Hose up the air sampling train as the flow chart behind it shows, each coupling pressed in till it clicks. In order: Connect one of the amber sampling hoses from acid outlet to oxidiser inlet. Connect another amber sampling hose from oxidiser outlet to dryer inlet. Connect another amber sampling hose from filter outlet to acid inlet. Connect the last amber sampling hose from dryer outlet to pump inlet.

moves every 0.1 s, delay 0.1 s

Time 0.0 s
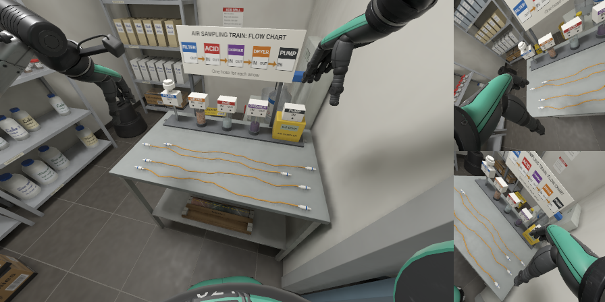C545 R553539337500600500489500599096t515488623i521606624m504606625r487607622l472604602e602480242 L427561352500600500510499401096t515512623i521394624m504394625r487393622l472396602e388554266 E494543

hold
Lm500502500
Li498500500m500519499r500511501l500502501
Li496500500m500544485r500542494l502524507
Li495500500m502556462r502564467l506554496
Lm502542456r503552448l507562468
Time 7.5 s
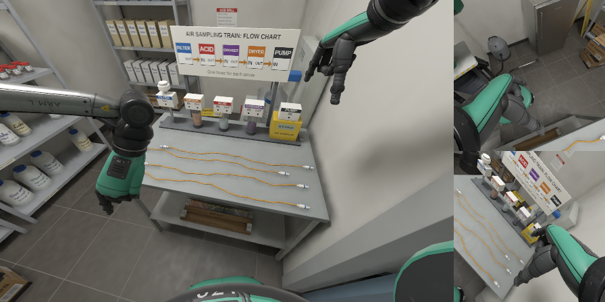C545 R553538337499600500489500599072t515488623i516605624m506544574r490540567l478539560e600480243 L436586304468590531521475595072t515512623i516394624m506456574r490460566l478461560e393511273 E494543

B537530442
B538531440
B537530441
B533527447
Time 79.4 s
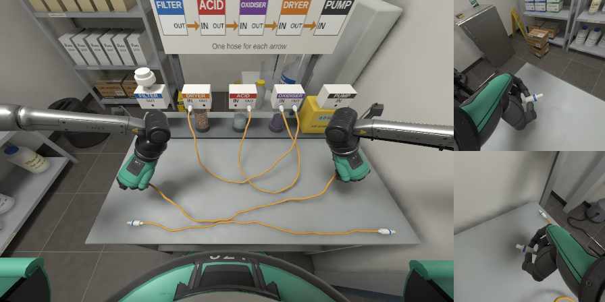C554 R592613315519591538557521420003t518534606i518558608m506545563r490542556l478542551e621534262 L432611308475592529555488583003t518466606i518442608m507456563r490457556l478458551e393531282 E500549

R453486520501485502500 L497486523501516499500e500489499
R452486520500485501500r500501500 L497487523500515499500
R452487519499485501500 L498489523500515499500
R451487519498486500500 L498489523500515500500
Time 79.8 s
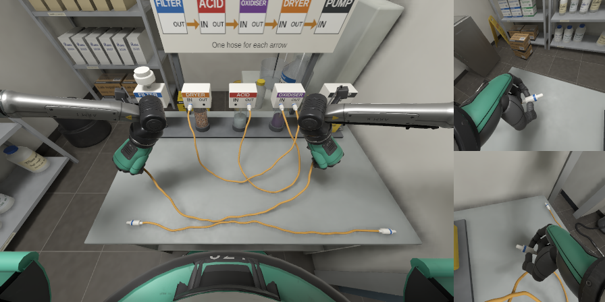C554 R568606324507591541574522437003t517534606i518558608m506545563r490543556l478542551e609530278 L431604319486593534574487566003t518466606i518442608m507456563r490457556l478458551e393525281 E500549

R451488520498486500500 L498490523500515500500
R451489520498485499500 L498491524499516500500
R452489520498485498500t501506497i501492495 L498491526499516501500
R451490521497484497500t501505498i501493496e456490525 L498492526499516501500
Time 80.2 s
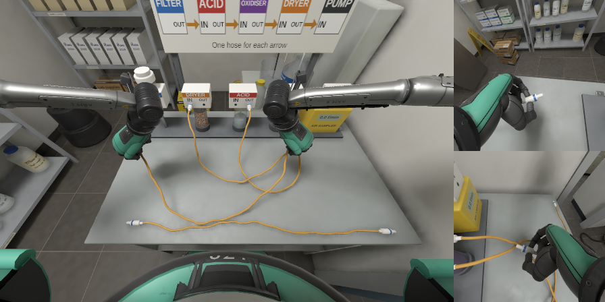C554 R550602332501592539585519452003t517534606i518558608m506545563r490543556l478542551e598529288 L431601328493593535586488550003t518466606i518442608m507456563r490457556l478458551e393523281 E500549

R451491521497484496500e452483522 L498493527499516501500
R452491522498483495500e451485518 L498494528500517502500i501508496m500499499
R454492523498483495500t501507497i502491496 L498495528500518502500t501492496i502509495
R458494524498483494500t501509496i502490495 L498496528499518502500t500490495i502511494
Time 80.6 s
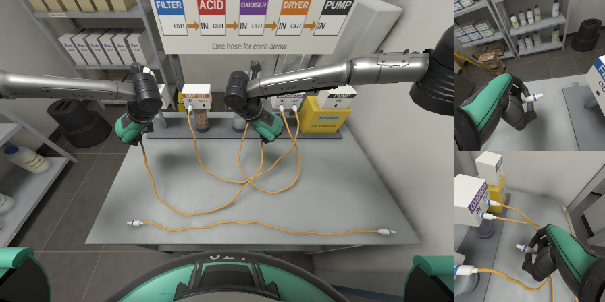C554 R529599342499594535596511473003t518534606i518558608m506545563r490543556l478542551e578525298 L431599340499594535596491527003t518466606i518442608m507455563r490457556l478458551e395522282 E500549

R462496523498483494500t501511495i502488494 L498497528499518503500t501488494i503512493
R467498524499485494500t502512494i502487492 L499500529500515503500t501487493i503513492
R472499526500488495500t502514493i503486492 L500502529501512502500t502486492i502514491
R480502526t502515492i503486491 L500504528
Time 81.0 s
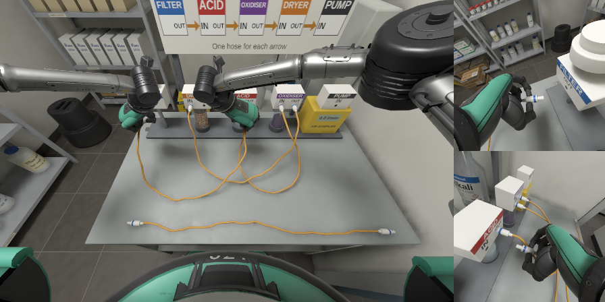C554 R512598354500595532600501497002t518534606i522557608m506545563r490543556l478542551e556525302 L430598354504594533600495502002t516466606i519442607m507455562r490457556l478458551e397521284 E500549

R488504523t502516492i500484490 L500504525500502500500t503484492i503515491
R496503514t503516492 L500503515
R500501505 L500501505501500500500
Rt503514493i503487492 Lt502489495i502511495
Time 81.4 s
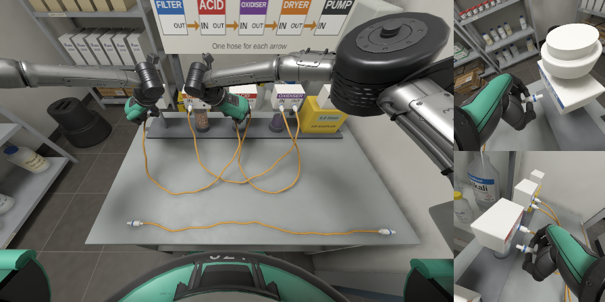C554 R509599360500595532600500499002t518534606i519557608m506545563r490543556l478542551e550528302 L430600361505594533600495500002t516466606i518443607m507455562r490457556l478458551e400522287 E500549

Rt502509496i502491495m500501499 L500499498t502493497i501507497r500499499
Rt501507497i501493496
hold
Ri501492496
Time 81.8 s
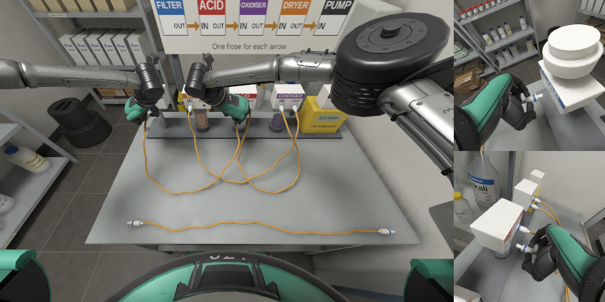C554 R509599360500595533600501499003t519534606i518558608m506546562r490543556l478542551e550528302 L430600361505594533600495500003t517466606i518442608m507455562r490456555l478458551e400522287 E500549

Rm500500501
hold
hold
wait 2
R501500503497498500500 L500497503498497500500
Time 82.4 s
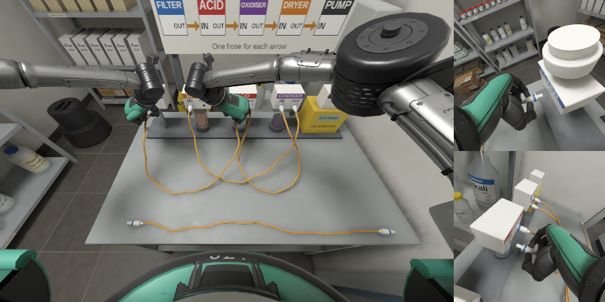C554 R509599360500595533600501499003t518534606i518558608m506546563r490543556l478542551e550528302 L430600361505594533600495500003t517466606i518442608m507455562r490456555l478458551e400522287 E500549

R502501505496497500500 L501496505497495500500
R501501507497499500500 L501497506498496500500
R500500507 L501499507
R500499507 L500500506
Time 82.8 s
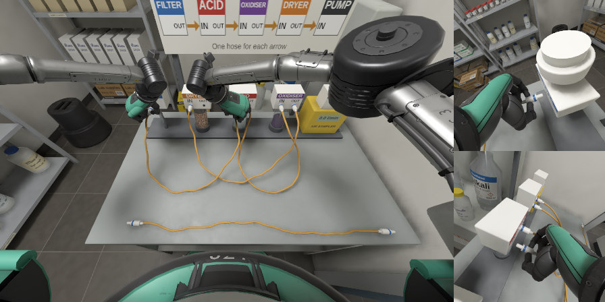C554 R509599362499596529600501501003t518534606i518558608m506546563r490543556l478542551e549528302 L430599363503595531600495505003t517466606i518442608m507455562r490456555l478458551e402522289 E500549

R500499506 L500500505
R500500505 L500499504
R500500504 L500499504
R500500503 L500499504
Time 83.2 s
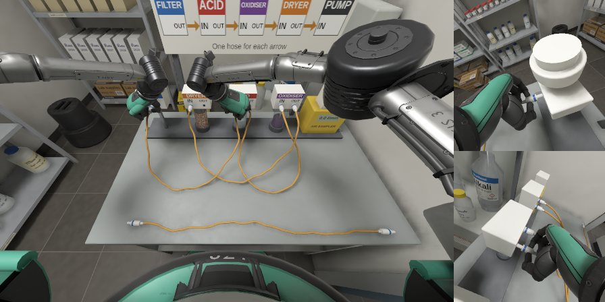C554 R509599365499596529600501501003t518534606i518558608m506546563r490543556l478542551e548529302 L430599365503595531600495505003t517466606i518442608m507455562r490456555l478458551e404523290 E500549

R500499503 L500500503
Li502509495
Rt501508497i502491496 L500499502t502490495i502510494
Rt501510496i502489494 Lt502489494i503512493
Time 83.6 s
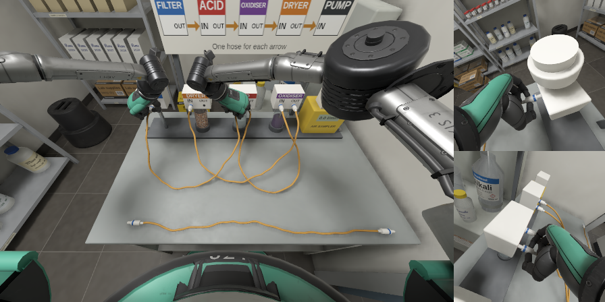C554 R509599366499596529600500501003t518534606i518558608m506546563r490543556l478542551e547530302 L430599366503595531600495505003t517466606i518442608m507455562r490456555l478458551e405523291 E500549

Rt501511495i502488493 Lt502487493i503513492
Rt502513494i503486492 Lt502486493i501514492
Rt502514493i503485491 Lt502485492i499516490
Rt502515492 L501500501t503487494i502514493
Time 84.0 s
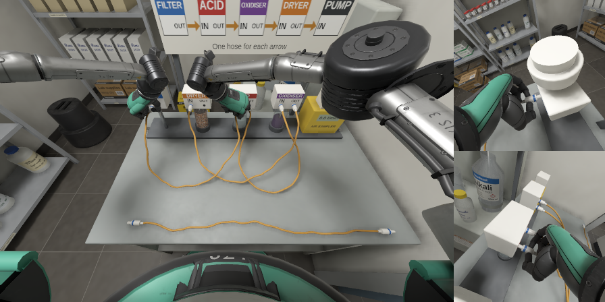C554 R509599366499596529600500501003t518534606i518558608m506546563r490543556l478542551e547530302 L430599366503595531600495505002t517466606i520442607m507455562r490456555l478458551e405523291 E500549

Rt502517491i503484490 Lt503485493i502515491
R500500505t503522487i504479485 L502500504t504479488i504521486r500500501
R500500509i504478484 L504501509t504478487i504521485
R499500512t504522487e495508499 L504501512t504477486i505522485
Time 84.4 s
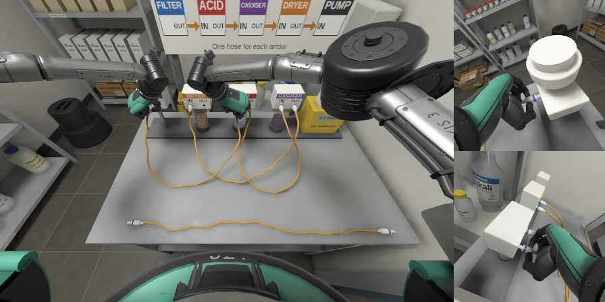C554 R509599367499596529600500501002t517535606i519558608m506546563r490543556l478542551e546530302 L431599368503595531600495506002t517465606i518442607m507455562r490457556l478458551e406523292 E500549

R498502513e493511499 L504501513
R498502514e492510499 L504501512
R498502514e492508499 L505502513e509498505
R498503512 L505502513
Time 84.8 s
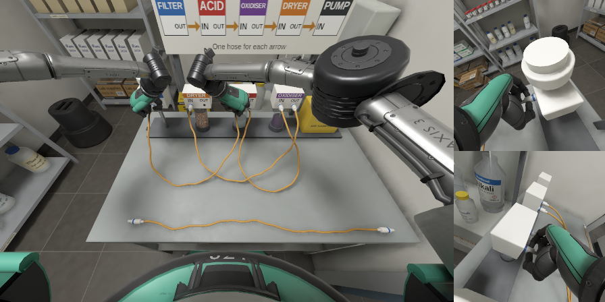C553 R509599371500596529600500500001t517536605i518558608m506546563r490543556l478542551e545533303 L431599370503595531600495506001t516464605i518442608m507455562r490456556l478458551e407524294 E500549

hold
hold
L503501512
L502501514
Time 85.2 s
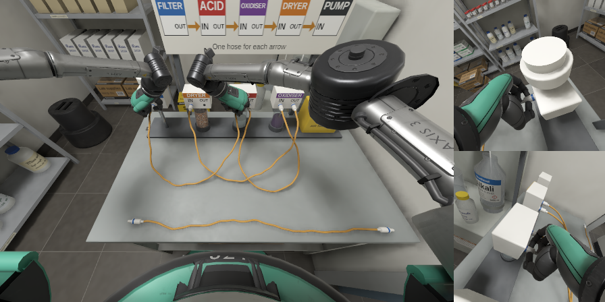C553 R509599371500596529600500500001t517536605i518559608m506546563r490543556l478542551e544534303 L431599371503595532600495506001t515463605i518441608m507455562r490456556l478458551e408523295 E500549

L502502513
L502501512
hold
hold
R500501506 L502501507
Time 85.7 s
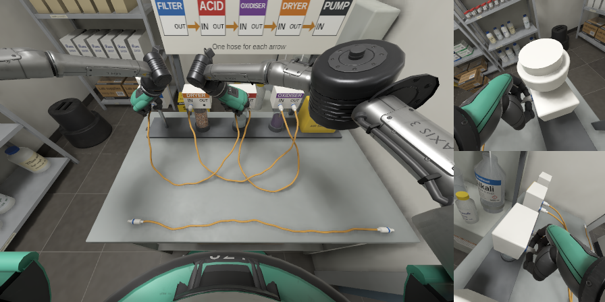C553 R508599371499596529600500500001t516536605i518558608m506546563r490543556l478542551e544534304 L431599372503595531600495506001t515463605i518441608m507455562r490456556l478458551e409523295 E500549

R501501502e507501501 L501500502
R501500500e507502501 L501500500
R501500499 L501500499
R501500499t503521487i505478485 L501500499
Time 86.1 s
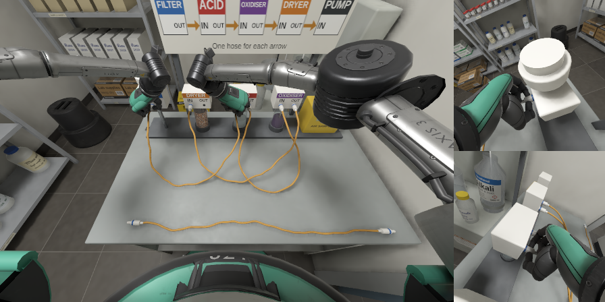C554 R509599368499596529600501501001t518536605i518558608m506546563r490543556l478542551e547534302 L431599369503595532600495506001t516464605i518441608m507455562r490456556l478458551e407522292 E500549

hold
Rt502520488i505479486
Rt502516491i504483490m500500499r500501499l500501499 Lt503483490i504520488r500500499
Rt501512494i503487493m500500498r500501498 Lt502487493i503516491m500500499r499499498l500500499
Rt500507497i501492496m500500499r500500499 Lt502492496i502510495r500500499
R501500500t500502499i500498499m500500501r500499500l500499501 L501500500t500498499i500503499m500500499r500500501l500499500
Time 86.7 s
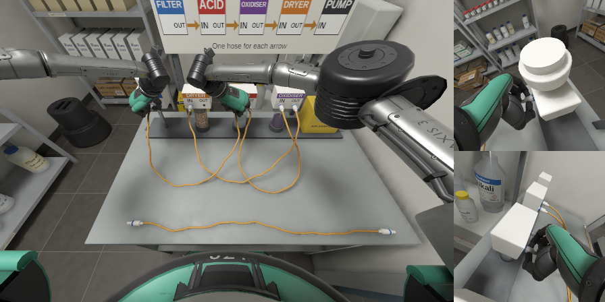C554 R509599368499596529600500501002t518535606i518558608m506546562r490544555l478543550e547534302 L431599369503595531600495505001t516464605i519441608m507455562r490456555l478458550e407522292 E500549

R500500501t500500499i500500499r500499501l500499501 L501500501t500501500i499500500m500500501l500500501
Rt500499500i500501500r500500501 Li499499500m500500501r500500501
Rt500498500i500501500 Lt500502500i500499499
Rt500498500i500501500 Lt500503501i500499499
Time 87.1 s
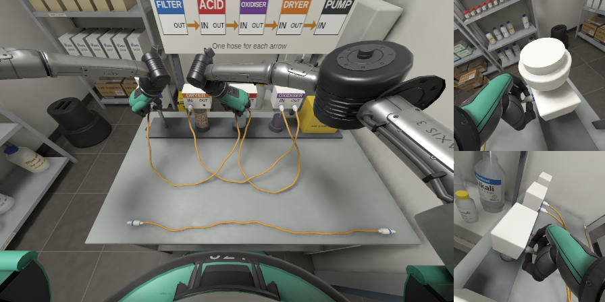C554 R509599368499596529600500501005t518533606i518560608m506546563r490543556l478542551e547534302 L431599369503595531600495505004t516466606i518439609m507455562r490456556l478458551e407523292 E500549

R501497499t500493500i499507499m500499503r500499502l501499502 L500497499t500507500i499494499m500501503r500501502l501501502
R501490494t500491502i499508499m500499505r500497503l501499503 L500490493t501507500i499493499m500501506r500503504l501501503
R504484486t499494501i499506500m500500506r500498506 L499483485500498500500t501504500r500501503l501502505
R511484475t500499500i500502500m500500506r500499504l501499505 L499484473500494498500i500498500m500500506r500503504l500501503
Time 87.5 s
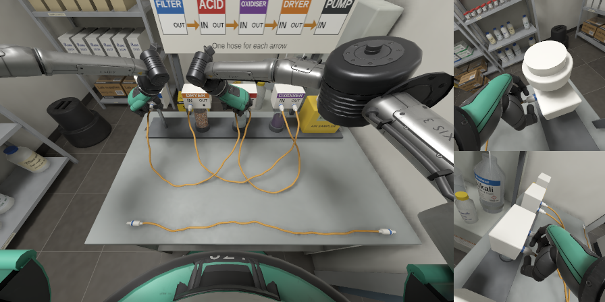C554 R509595365499596529600501501017t517525607i517568608m506545567r490541559l478541553e550532302 L431595366503595531600495506014t517473606i517432607m507456567r490459560l478459554e405521290 E500549

R519489468t500502499m500500505r500500503l500499503 L500488465501490496500i500501500m500500505r500502504l501502504
R527494466i500499500m500499504r500500502l500500503 L501493463501486494500m500501505
R531497468t500501500m500499503r500500502l500500502e539479494 L502496464502484493500r500500502l501501503
R535499469500503501500r500500502e533468491 L502499465502483494500r500500502
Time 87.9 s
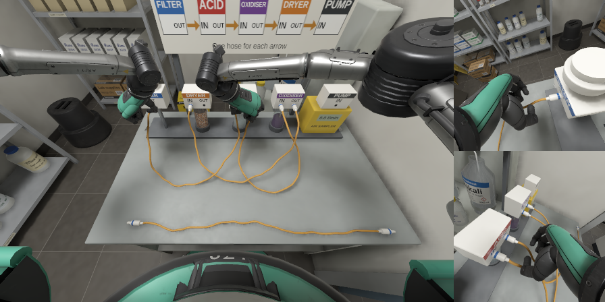C554 R520592352499596529600501501014t517526606i517567608m506544573r490541563l478540557e567525301 L431591351505594534596486524013t517473606i517433607m507457573r490461564l479461558e397519284 E500549

R537501469500508503500r500500502e533469488 L501500465502484495500m500500501
R538503470500513505500r500500502l500500501e534484488 L501501467502485496500r500500502l500500501
R539504471501517506500e537496487 L501502469502486496500r500499501
R540506472501518506500 L502504469501487497500
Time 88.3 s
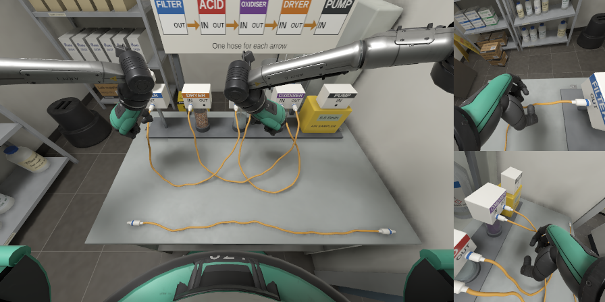C554 R533593340498595531599507488014t517527606i517567608m506544574r490541565l478540559e578517297 L431591339503592538589480542013t517473606i517433607m507457574r490461565l479461559e393520280 E500549

R542507472502518506500r500500501l500499501 L502505469501487498500
R543508471503519505500 L502506468501486498500
R544508469503519504500 L502506467502486498500
R545509469502519503500 L502507467501487500500e495502495
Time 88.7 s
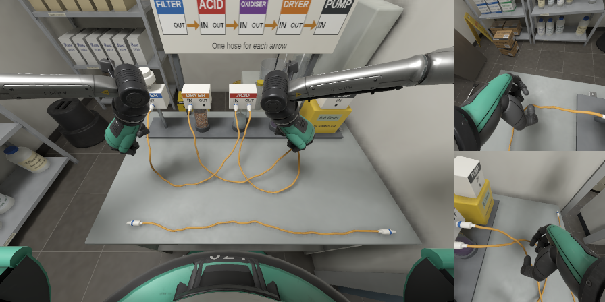C554 R553596326499593536590517459014t517527606i517567608m506544574r490540566l478539560e600519286 L432594324497591541576475560013t517473606i517433607m507457574r490460566l479461560e388523275 E500549

R545510469502518503500 L502508468500487501500e497501497
R545511469503518502500l501500500 L503509469500487501500
R544512469503518501500 L503511470500487501500
R543513469501518499500 L502512470499486501500
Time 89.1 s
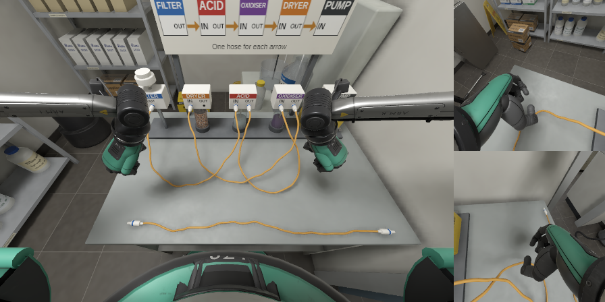C554 R570601315504592539577522440014t517527606i517567608m506544574r490540566l479539560e612523274 L432598312489590541565475571013t517473606i517433607m507457574r490460566l479461560e387524274 E500549

R543513469500519498500 L502512471498486502500
R542514469500519498500 L502513471498486502500
R541515469500519497500 L503515472497486503500
R538516469498519496500 L503515473496486503500
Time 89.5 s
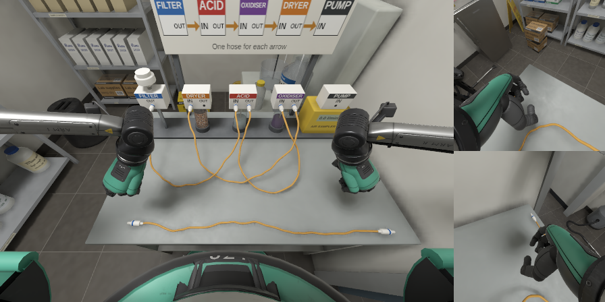C554 R591607300518591537556521420014t517527606i517567608m506544574r490540566l479539560e625531252 L433604297477591535548479585013t517473606i517433607m507457574r490460566l479461560e387528275 E500549

R536515471497518496500 L502516475496486503500e504506506
R532516472496518496500 L502517477496486503500
R529516473496519496500 L502518480495487503500
R525516474495518496500 L502518481494487502500
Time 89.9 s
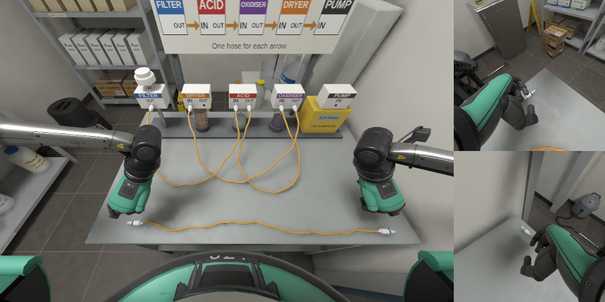C554 R604613289530591527536515408014t517527606i517567608m506544574r490540566l479539560e627534243 L434610288467591525532486594013t517473606i517433607m507457574r490460566l479461560e389530277 E500549

R522516475494518497500 L501519483494487502500
R517516477493518497500 L501519485494487502500
R513516478493517497500 L501520488494487501500
R509516479494514498500 L500521490494489501500
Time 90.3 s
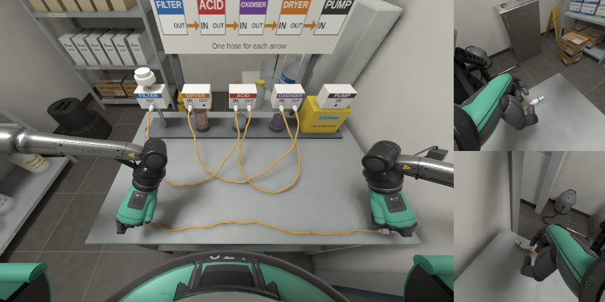C554 R613620277540591509510505401014t517527606i517567608m506544574r490540566l479539560e628536239 L434618280460591510514495599013t517473606i517433607m507457574r490460566l479461560e390535279 E500549

R506514482496511499500 L500519492496491501500
R503508490498506500500 L500510496
R501502497499502500500
L500500500
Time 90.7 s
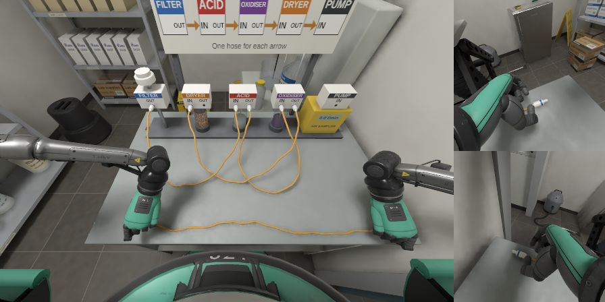C554 R615625271541591499497500400014t517527606i517567608m506544574r490540566l479539560e628537239 L434625277458591502503500600013t517473606i517433607m507457574r490460566l479461560e391540280 E500549

hold
R501503500 L498503500499500499500
R505513499500500501500 L492513500
R509522499 L489522500
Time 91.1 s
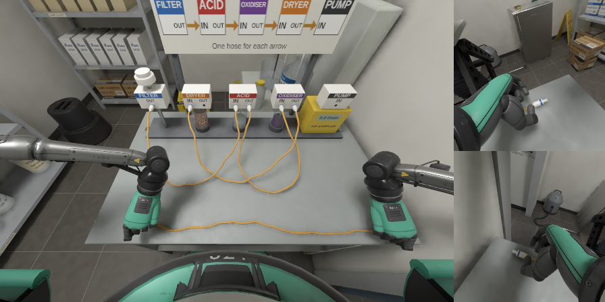C554 R616628271541591498497500400014t517527606i517567608m506544574r490540566l479539560e628537240 L432627277459591501503501600013t517473606i517433607m507457574r490460566l479461560e391541279 E500549

R507524499e497506510 L492524500
R503521500e498507508 L496521500500500499500
R501515500e498507506 L499515500
R500509500 L500509500
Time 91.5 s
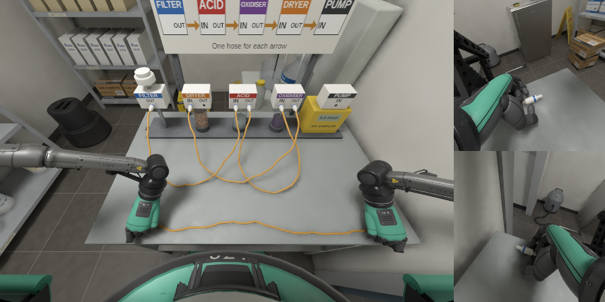C554 R618636270541591498497499400014t517527606i517567608m506544574r490540566l479539560e627539243 L430636277460592500503501600013t517473606i517433607m507457574r490460566l479461560e392544279 E500549

L500504499
R500503499 Lt500501501
Rm500500501
hold
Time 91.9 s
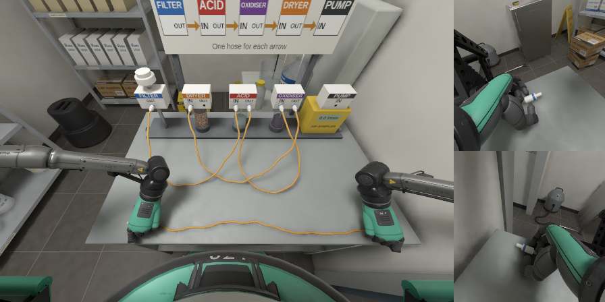C554 R618637271541591499497500400013t518527606i517566607m506544574r490540566l479539560e627540244 L430637278460592501503501600013t518473606i517434607m507457574r490460566l479461560e392545280 E500549

Rt498500501 Li500499501
Ri499501501 Lm499500501
Rt499504501i500496501 L500502500t499496501i500503501
R501502499t499505501 Li500504501
